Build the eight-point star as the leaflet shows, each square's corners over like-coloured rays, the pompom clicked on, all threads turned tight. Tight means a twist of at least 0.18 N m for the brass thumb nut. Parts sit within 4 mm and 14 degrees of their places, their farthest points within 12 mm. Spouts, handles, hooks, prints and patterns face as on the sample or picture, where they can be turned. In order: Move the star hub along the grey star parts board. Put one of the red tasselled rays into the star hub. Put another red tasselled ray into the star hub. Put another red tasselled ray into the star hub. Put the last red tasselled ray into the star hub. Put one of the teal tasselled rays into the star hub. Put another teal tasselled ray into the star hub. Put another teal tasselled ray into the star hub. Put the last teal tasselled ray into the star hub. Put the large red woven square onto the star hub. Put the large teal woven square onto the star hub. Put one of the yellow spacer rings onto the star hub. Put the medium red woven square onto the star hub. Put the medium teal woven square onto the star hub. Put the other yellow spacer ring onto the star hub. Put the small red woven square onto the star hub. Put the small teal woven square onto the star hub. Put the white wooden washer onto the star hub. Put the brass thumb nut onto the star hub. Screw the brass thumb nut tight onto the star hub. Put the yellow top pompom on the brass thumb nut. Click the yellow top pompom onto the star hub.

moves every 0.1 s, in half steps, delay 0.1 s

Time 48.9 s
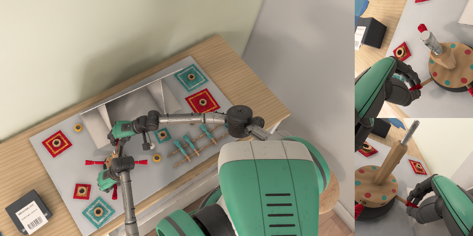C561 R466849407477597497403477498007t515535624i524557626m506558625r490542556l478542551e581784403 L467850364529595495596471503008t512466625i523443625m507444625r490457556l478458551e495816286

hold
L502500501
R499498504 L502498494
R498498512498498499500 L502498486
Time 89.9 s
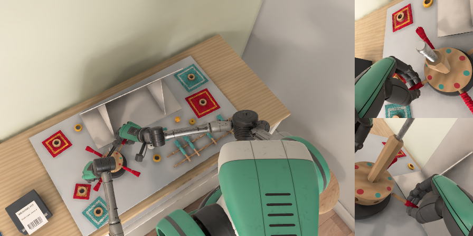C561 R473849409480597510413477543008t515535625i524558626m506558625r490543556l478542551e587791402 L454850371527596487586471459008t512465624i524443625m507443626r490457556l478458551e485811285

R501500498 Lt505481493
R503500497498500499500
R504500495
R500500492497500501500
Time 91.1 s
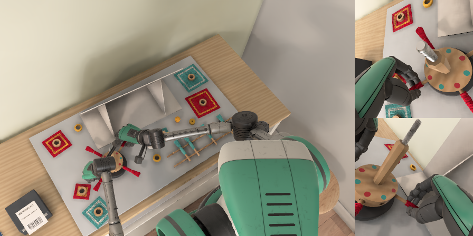C561 R472849406479597509413477543008t514535625i524558626m506558625r490543556l478542551e587791401 L454850371527596487586471459008t513465624i523443625m507443626r490457556l478458551e485811285

hold
Rt502507498i500496499m500497499
Rt500501500i500501500m501500500
Rt500499500m500501500
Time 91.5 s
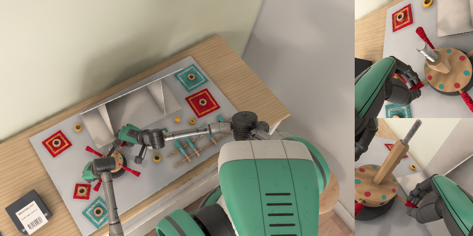C561 R472849406479597509413477543009t514534625i524558626m506558625r490543556l478542551e587791401 L454850371527596487586471459008t513466625i523443625m507443626r490457556l478458551e485811285

Rt500499500i500502500m500502500
Rt500498500i500502500m500503500
R501500503t500498500i500503500m500503500
Rt501493500i500508500m500508500r500499502l501498502
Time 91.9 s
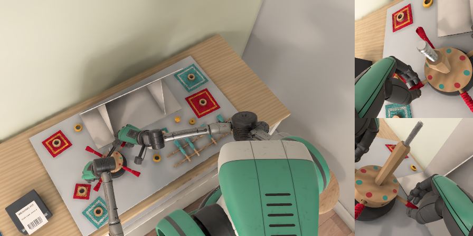C561 R472849405479597509413477543013t514532625i524560626m506560625r490543556l478542551e587791401 L454850371527596487586471459008t514466625i523443625m507443626r490457556l478458551e485811285

Rt501491499i500510499m500510500r500498506l500499502 Lt507480493m499510495
Rr500499505l500499504
Ri500504500l500499503
Rr500500502l501498504
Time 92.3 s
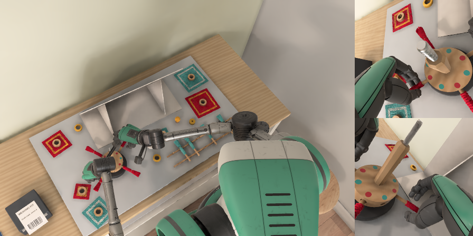C561 R472849406479597509413477543030t515524624i524569625m506570625r490541561l478541553e587791401 L454850371527596487586471459008t514466625i523443625m507443626r490457556l478458551e485811285

Rr500500502l501499503
Rr500500502l501499503
Rr500500502
Rl500500502 Li499509497
Rr500499501
R503500505497500501500r500499501
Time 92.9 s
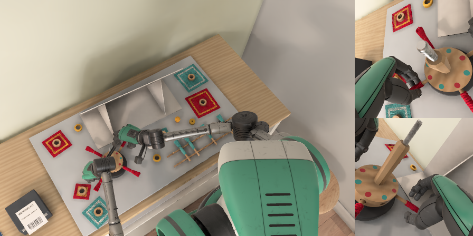C561 R472849406479597509413477543033t515523624i524571626m506571625r490541565l478539559e587791401 L454850371527596487586471459008t515466625i524443625m507443626r490457556l478458551e485811285

R508502515493498502500r500499501
R516504530488496505500
R521506540483496507500e528486524 L502500501
R525508548480496510500e531482527
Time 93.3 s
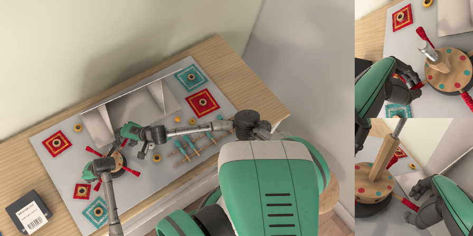C561 R474850409477597503412478543033t515523624i524571626m506571625r490540566l478539560e589791402 L454850371527596487586471459008t515466625i524443625m507443626r490457556l478458551e485811285

R527508548480494510500
R527508548480494510500
R525506548480494510500
R523508541481494509500
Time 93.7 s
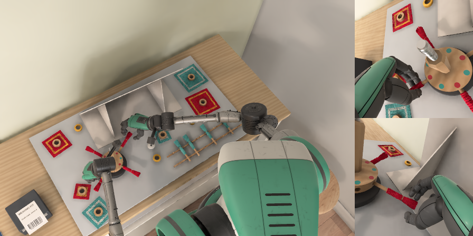C561 R479852418470595488412478543033t515523624i524571626m506571625r490540566l478539560e595787407 L454850370527596487586471459008t515466625i524443625m507443626r490457556l478458551e485811285

R518504535483496507500
R512500527490498505500e495468515
Re496480507
hold
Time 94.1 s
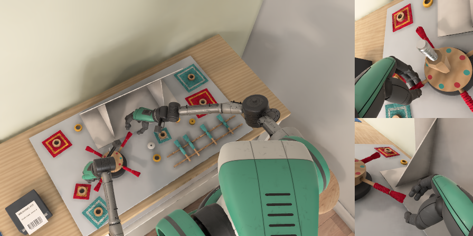C561 R482852424466592479412477543033t515523624i524571626m506571625r490540566l478539560e596780412 L454850370527596487586471459008t515466625i524443625m507443626r490457556l478458551e485811285

hold
hold
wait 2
R501500498
hold
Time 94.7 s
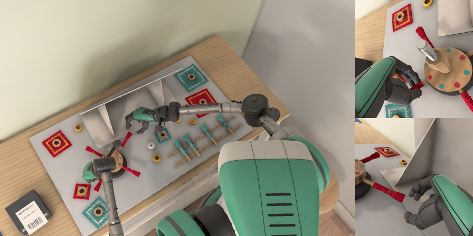C561 R482852425466592479412477543033t515523624i524571626m506571625r490540566l478539560e595779412 L454850370527596487586471459008t515466625i524443625m507443626r490457556l478458551e485811285

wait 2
R500498500t500504500i500495500m500495500
R498498499
Rt500504500i500494500m500495500
R496500499500502500500t500503500i500494500m500495500
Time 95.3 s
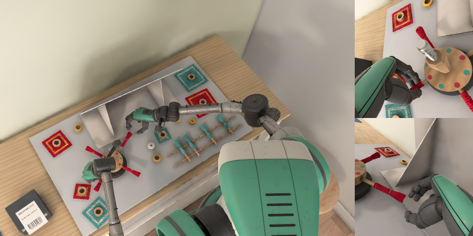C561 R482852424466592479412477543027t515525624i524567626m506567625r490540566l478539560e595779412 L454850370527596487586471459008t515466625i524443625m507443626r490457556l478458551e485811285

Rt500503500i500494500m500495500
R496498499t500503500i500494500m500495500
Rt500504500i500494500m500495500
Rt500504500i500494500m500495500
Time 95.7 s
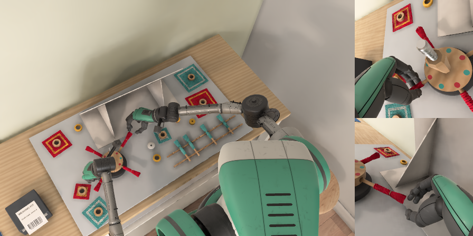C561 R481852424466592479413478543017t515529624i524560626m506561625r490540566l478539560e595780411 L454850370527596487586471459008t515466625i524443625m507443626r490457556l478458551e485811285

Rt500504500i500494500m500495500
Rt500504500i500494499m500495500
Rt500504500m500495500
Rt500504500i500498500m500495500
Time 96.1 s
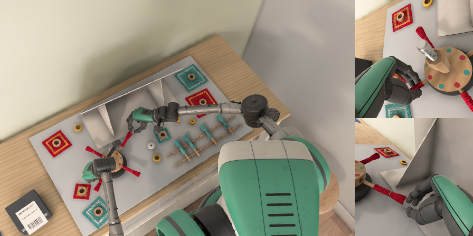C561 R481852424466592479413477543005t515534624i524553626m506555625r490540566l478539560e595780411 L454850370527596487586471459008t515466625i524443625m507443626r490457556l478458551e485811285

R498500499t500504500m500497500 Lt505477491m499512494
R499500497t500504500 Lt506471488i498512496m499514493
R499500496t500504500 Lt506471487i497513495m499515492
R497498495t500504500 Lt506471487m498515492
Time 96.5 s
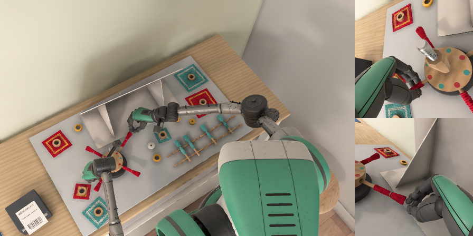C561 R481852424466592479413477543000t515538624i524551626m506550625r490540566l478539560e595780411 L454850370527596487586471459007t515465625i524443626m507443626r490457556l478458551e485811285

R496498492t500502499i499498499m500499499 L501500503
R497498491t501510496i498495498m500495497r500500498l501500499
R495500488t501512496i498494498m499494497r500500497l501501497 Lm500514493
R493498487t500503499i500499499m500499499r500500497 L501498503
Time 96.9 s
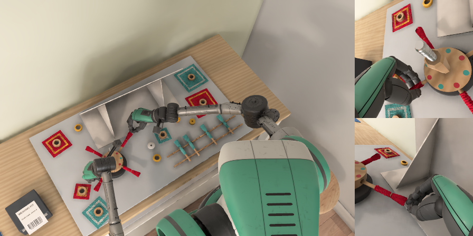C561 R481852423466592479413478544000t515541624i523549625m506550625r490540565l478539559e595780411 L454850371527596487586471459007t514465625i523443626m505443626r490457556l478458551e485811285

R492498485497500501500m500499500r500500497l501500497
R492496485t501503499r500500497l500500498
R495498484r500501498 Lm499515492
R494496486l500501499
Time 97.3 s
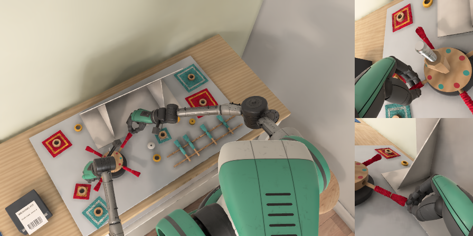C561 R480852422466592479413478544000t515540624i523549624m506550625r490540561l479540556e595781411 L454850371527596487586470459007t514465625i523443626m506443626r490457556l478458551e485811285

R494498486 L501500503
hold
hold
hold
